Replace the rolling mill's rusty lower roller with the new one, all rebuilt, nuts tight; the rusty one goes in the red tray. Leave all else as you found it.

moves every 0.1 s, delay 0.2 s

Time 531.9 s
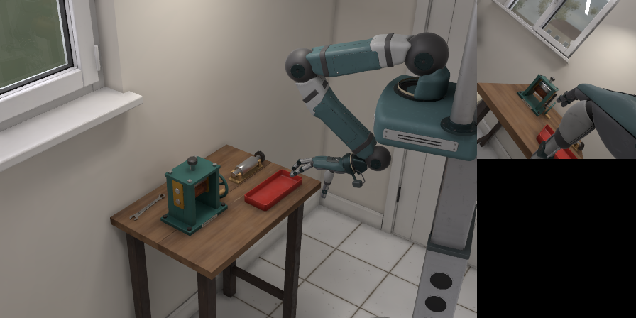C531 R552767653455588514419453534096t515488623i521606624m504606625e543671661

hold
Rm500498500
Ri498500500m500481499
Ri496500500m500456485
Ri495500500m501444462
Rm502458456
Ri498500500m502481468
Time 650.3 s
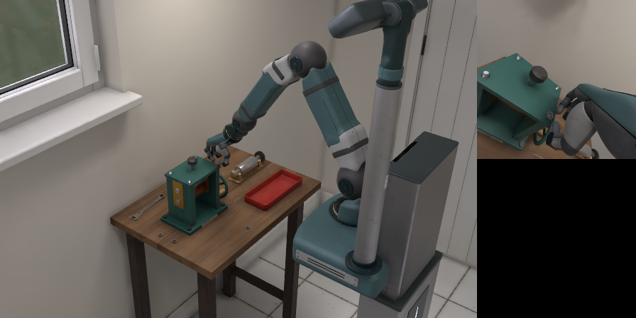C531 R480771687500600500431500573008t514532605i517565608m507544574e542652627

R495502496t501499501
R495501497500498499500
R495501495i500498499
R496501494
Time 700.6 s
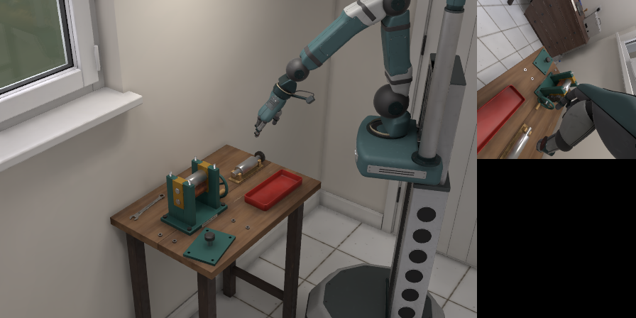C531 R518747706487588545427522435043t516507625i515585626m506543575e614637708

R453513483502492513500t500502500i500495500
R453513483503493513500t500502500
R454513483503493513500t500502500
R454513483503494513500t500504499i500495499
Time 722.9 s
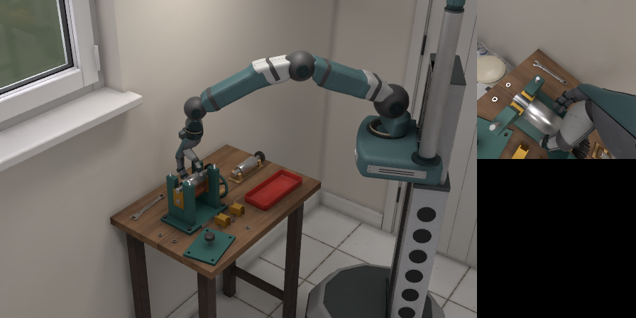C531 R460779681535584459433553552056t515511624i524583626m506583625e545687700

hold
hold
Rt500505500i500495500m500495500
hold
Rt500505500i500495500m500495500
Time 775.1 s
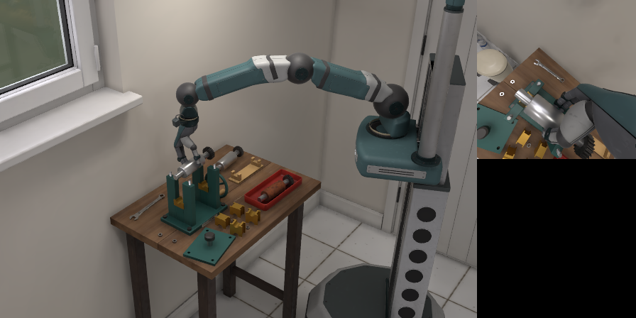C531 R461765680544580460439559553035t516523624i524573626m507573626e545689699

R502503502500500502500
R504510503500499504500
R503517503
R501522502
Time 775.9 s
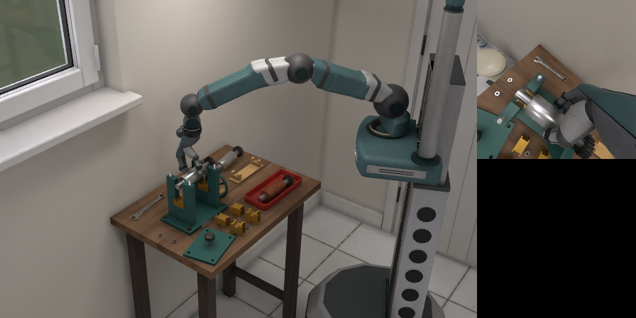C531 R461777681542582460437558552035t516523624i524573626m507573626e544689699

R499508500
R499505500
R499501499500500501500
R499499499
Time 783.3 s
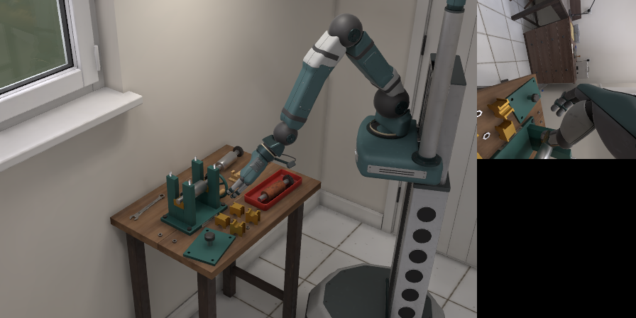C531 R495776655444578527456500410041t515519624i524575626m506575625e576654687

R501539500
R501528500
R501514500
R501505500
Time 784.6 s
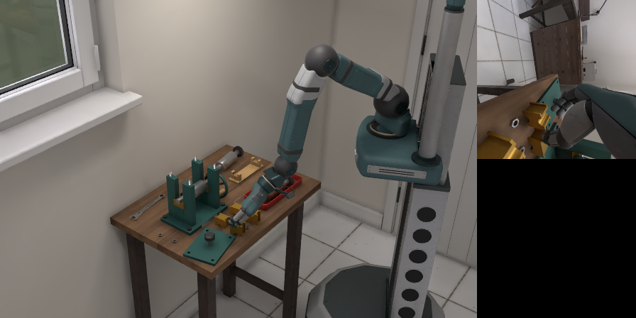C531 R496803654443577527458500409041t515519624i524575626m506575625e558675678

hold
R500502500
hold
hold
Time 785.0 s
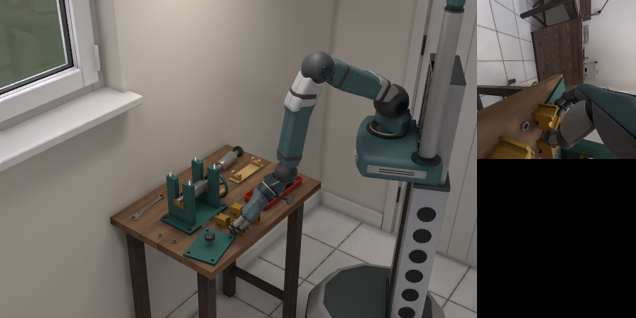C531 R496807654443577527458500409041t515519624i524575626m506575625e556679677

Rt500505500i500494500m500495500
hold
Rt500505500i500494500m500495500
Rt500504500i500494500m500495500
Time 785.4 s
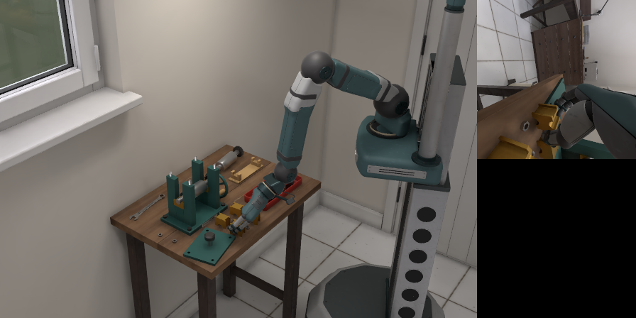C531 R496807654443577527458500409037t515521624i524572626m506573626e556679677

Rt500504500i500494500m500495500
Rt500504500i500498500m500495500
Rt499501500i500500499m500494500
Rt500505499i500495499m500498499
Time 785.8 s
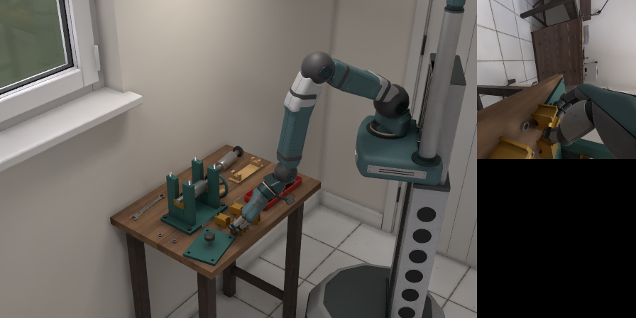C531 R496807654443577527458500409026t516525624i524566626m506567626e556679677

Rt501514496i499490497m500494497
Rt502524492i498486496m500490495
Rt502526491i498486496m500488495
Rt502526491i498486496
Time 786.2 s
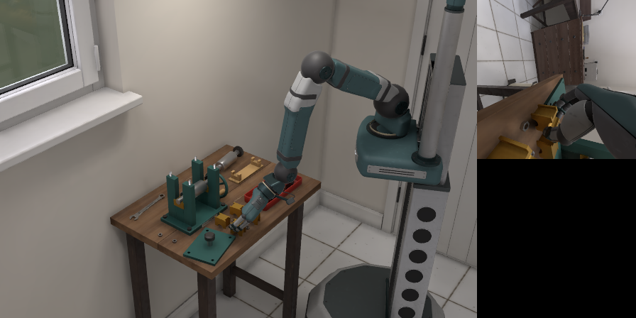C531 R496807654443577527458500409023t516526624i524565625m506565625e556679677

hold
hold
Rt503525491
hold
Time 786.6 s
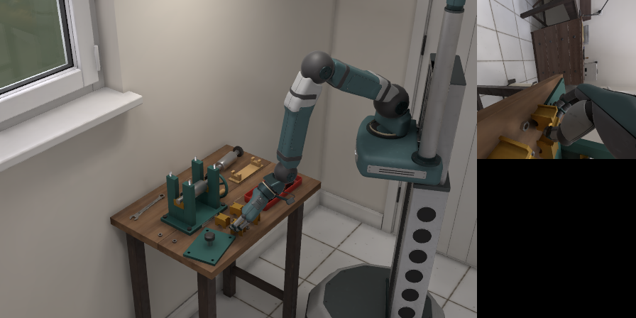C531 R496807654443577527458500409022t515527624i524564626m507565625e556679677

hold
R500493500
R500485500
R500474500
R500463500
R501455501
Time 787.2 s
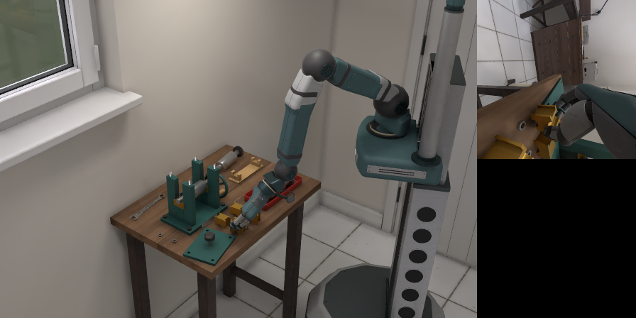C531 R496805654443577527458500409022t516527624i524565626m507565625e557676678

R501451501
R500449500
R499449500
R497449501500501499500
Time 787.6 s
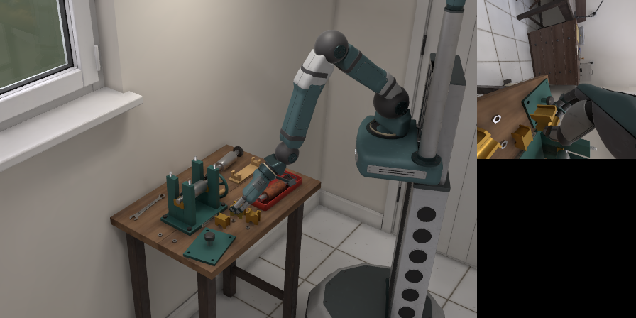C531 R496787654442577527458500409022t516527624i524565626m507565625e567662682

R493450503
R482456506500503499500
R470464508499505499500
R460477511499506499500
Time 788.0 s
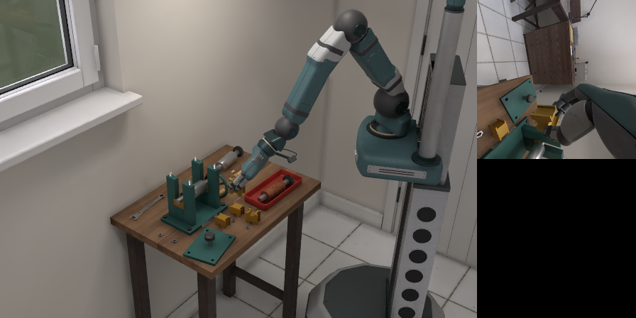C531 R495765655443578527457500410022t516527624i524565626m507565625e581650689

R454488513499506499500
R451495514499507499500
R451499514499506499500
R452500514499506499500
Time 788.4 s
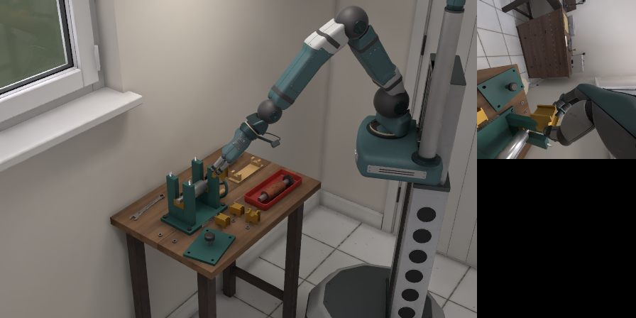C531 R479754659447579531450500414022t516528624i524565626m507565625e579650692

R452501514499506500500
R458505512499505500500
R467511509499503500500
R481515505500502500500
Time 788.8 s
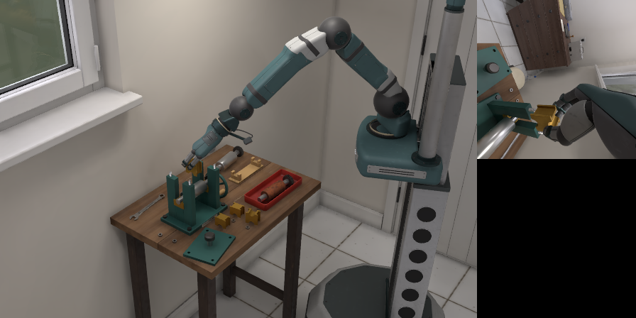C531 R458754665452581535442500419022t516528624i524565626m507565625e567659692

R494516501
R500509499
hold
R501500500
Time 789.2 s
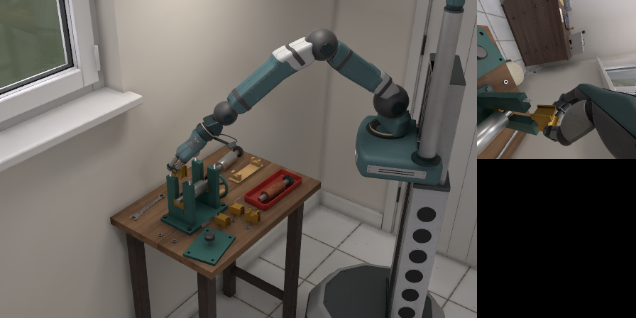C531 R449761667454581536439500421022t516528624i524565626m507565625e559667692

hold
hold
hold
R502500499500499502500
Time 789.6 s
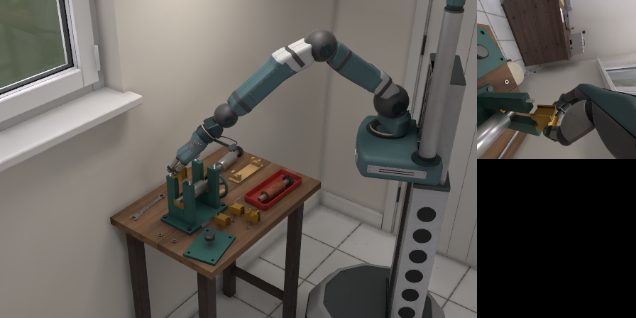C531 R449762667454581536439500421022t516528624i524565626m507565625e559667692

R503502499500499503500
R503504499500499502500
R502504499500499502500t503525491
R501504499
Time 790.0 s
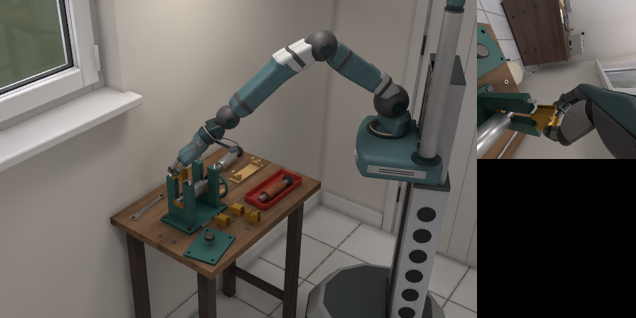C531 R449762667451580535440499420022t516528624i524565626m507565625e559667691

R501504500
R500505500
R500506501
R500503500
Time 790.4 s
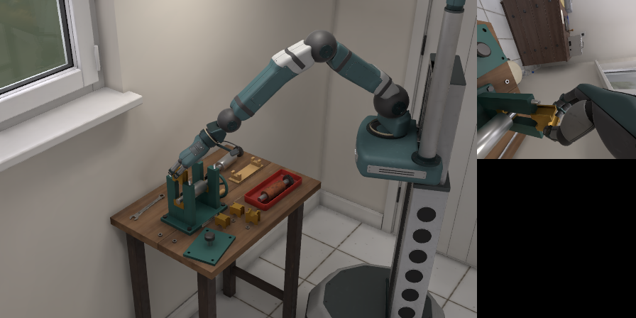C531 R450764667450579535440498420022t516528624i524565626m507565625e559668691

hold
hold
hold
R500507500500500499500
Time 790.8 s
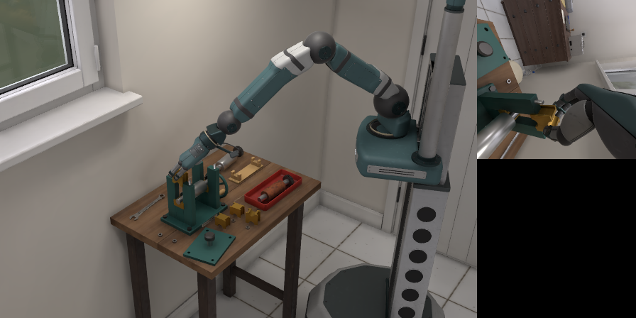C531 R450766667450579535440498420022t516528624i524565626m507565625e558669691

R499515500500501498500
R499520500500501498500
R499520500500501498500
R500519500
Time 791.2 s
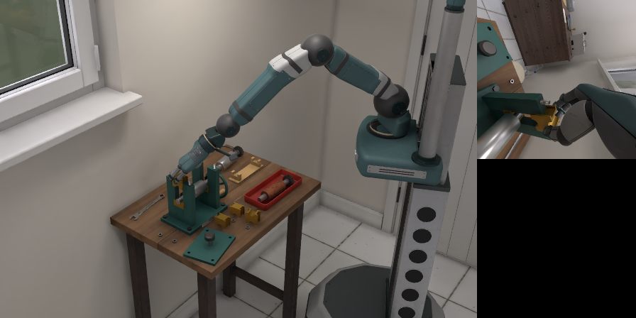C531 R449770667452580536440499420022t516527624i524564626m507565625e557671691

R500517500500501499500
R499515500
R500512500500500500500
R500510500
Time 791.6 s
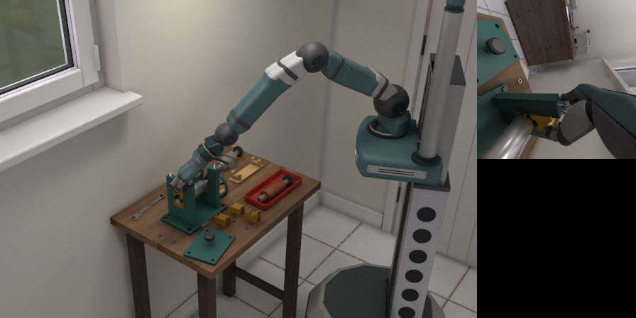C531 R449779667454581536439500421022t516527624i524564626m507565625e553675690

R500508500
R500505500
hold
hold
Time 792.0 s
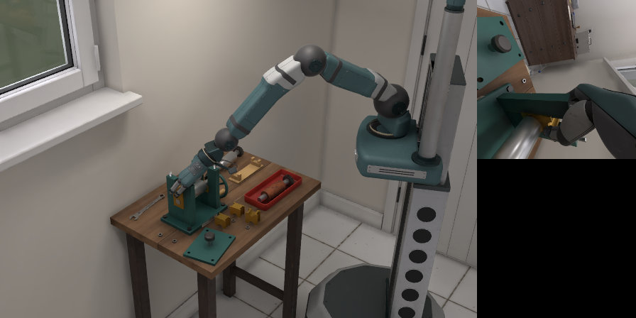C531 R449783667453581536439500421022t516527624i524564626m507564625e552678689

R500499500
hold
hold
hold
R500499500
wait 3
R500500500t502518495i498490497m499492497
Rt501505499i500497499m500498499
Rt500499500i500501500m500501500
Rt500497500i500504500m500504500
Rt500496500i500507500m500506500
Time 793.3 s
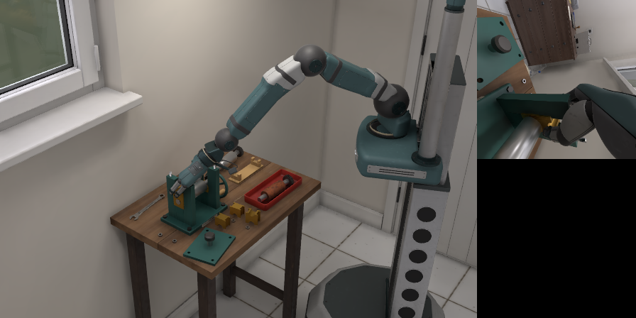C531 R449783667453581536439500421024t516526624i524564626m507565625e552678689

Rt500491500i500511500m500510500
Rt499493500i500508500
Rt499497500
Rm500501500
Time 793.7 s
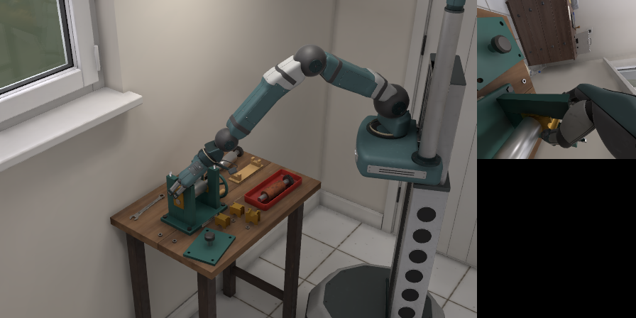C531 R449783667453581536439500421039t516519624i524574626m507573625e552678689

hold
Ri500499500
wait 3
R500489500
R500476501
R503463501
R509456501500499501500
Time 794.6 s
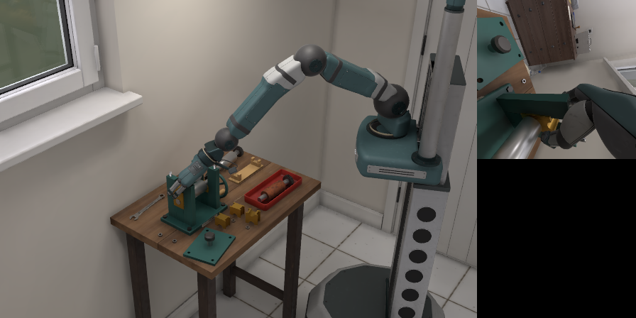C531 R449781667453581536439500421042t515518624i524575626m507575625e552677690

R524462501502497503500
R539474502503495505500
R549489503504494506500
R553501504504494506500
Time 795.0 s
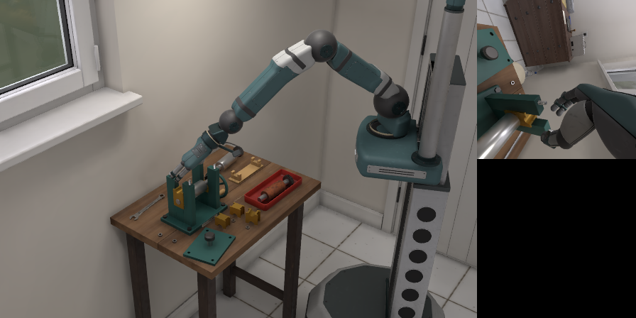C531 R454765667451579536441500419042t515518624i524575626m507575625e561665691

R554506504504493506500
R554506503504493507500
R554506504504493507500
R553509504504493507500
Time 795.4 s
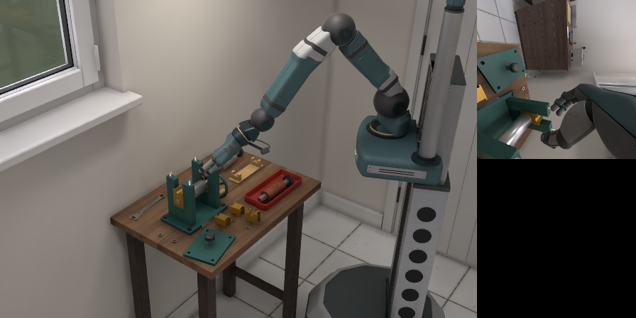C531 R476762668440572535449499414042t515518624i524575626m507575625e573654693

R550517503504493506500
R544526503504494505500
R531538503503496504500
R519547502501497502500
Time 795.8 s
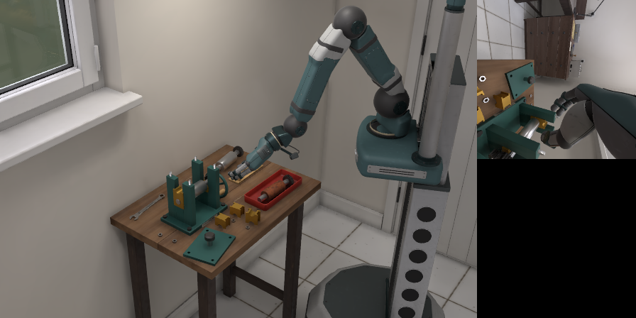C531 R499766669429563532459499409042t515518624i524575626m507575625e579650692

R508550500501499501500
R503549500
R501539500500500500500
R500527500
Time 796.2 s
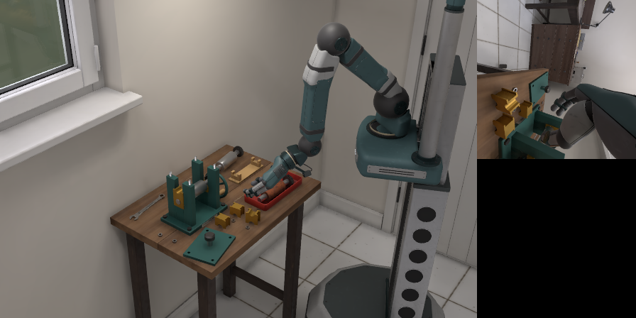C531 R508785670425559530463500407042t515518624i524575626m507575625e565663686

R500514500
R501505500
hold
hold
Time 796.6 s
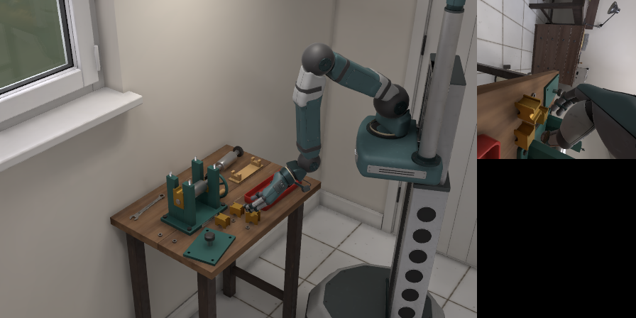C531 R508798670425559530463500407042t515518624i524575626m507575625e556675682

hold
R500507500
R500515500
R500518500
R500516500500500499500
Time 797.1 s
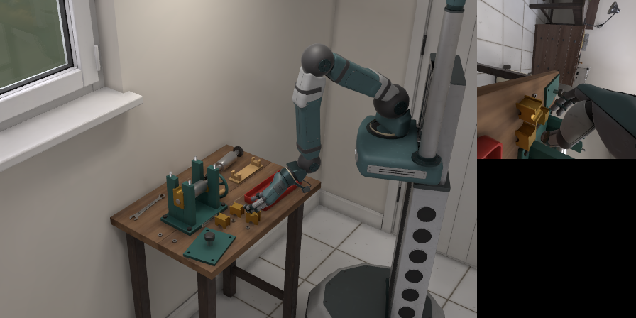C531 R508799670425559530463500407042t515518624i524575626m507575625e556676682

R501513500
R501511500
R500507500
hold
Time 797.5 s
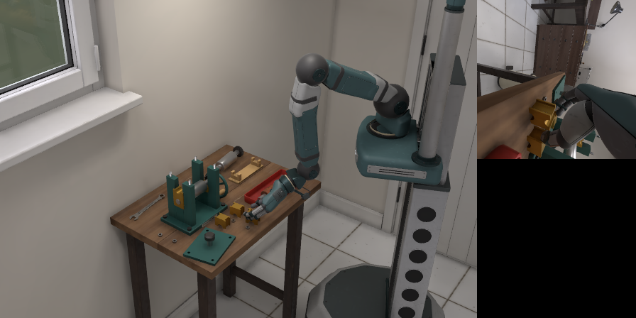C531 R508806670425560530463500407042t515518624i524575626m507575625e552683681

hold
hold
Rt500505500i500494500m499495500
hold
Rt500505500i500493500m500495500
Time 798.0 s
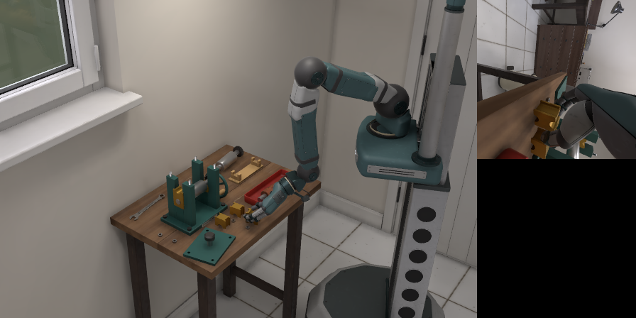C531 R508808670426560530463500407042t515518624i524575626m507575625e551685680

Rt500504500i500493500m500495500
Rt500504500i500493500m500495500
Rt500504500i499498499m500495500
Rt500501500m500495500
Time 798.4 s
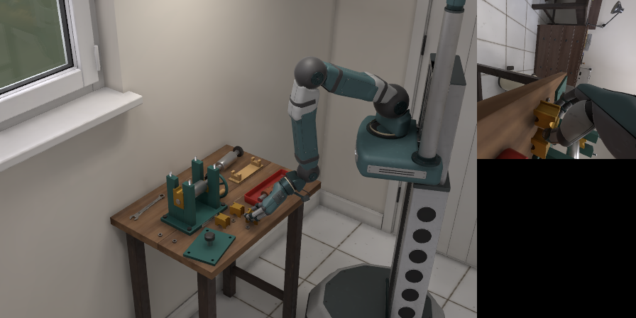C531 R508808670426560530463500407029t515524624i524567626m506568625e551685680

Rt500499500m500495500
Rt500506499i500495499m500498499
Rt501517496i499491498m500495497
Rt502526492i499487497m499491496
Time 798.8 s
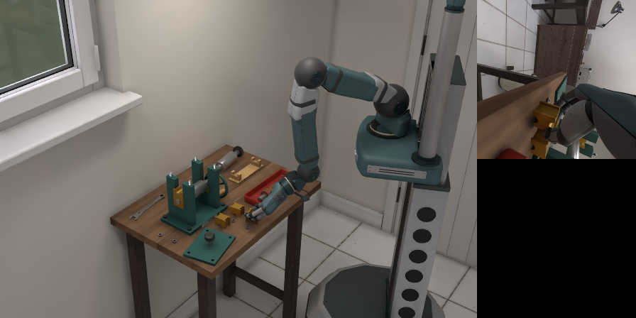C531 R508807670426560530463500407026t515524625i523566625m506564626e551685680

Rt503527490i498487496m499489495
Rt503527491i498486496
Rm500488495
hold
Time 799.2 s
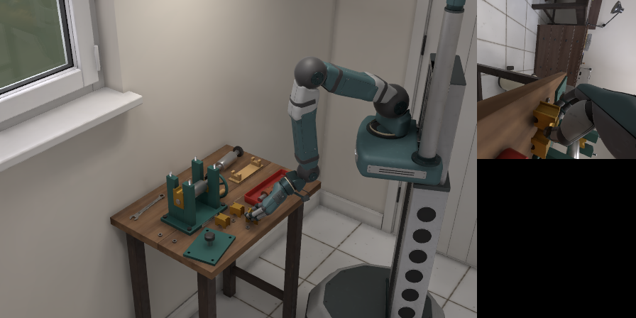C531 R508808670426560530463500407022t515527624i524564625m506564625e551685680

hold
hold
hold
R500493501
R500483501
